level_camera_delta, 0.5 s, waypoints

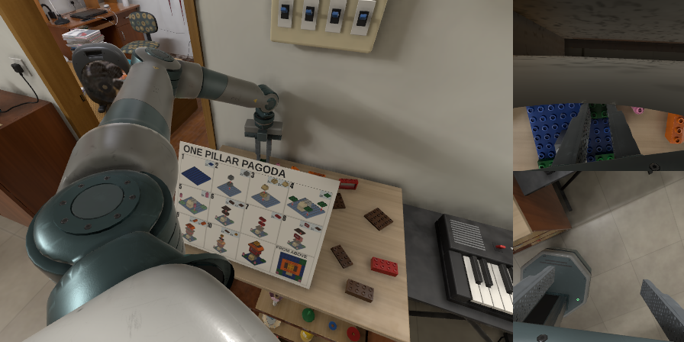R 478 371 -85, 0 100 0, 61 0 -79, 128. L 25 646 709, 0 100 0, 99 0 -17, 24. Base. Head 52 45. Camera 1475, 0 71 71, 100 0 0

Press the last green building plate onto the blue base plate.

R500500499500500500500 L499512500499500501476 B500500500 E500500
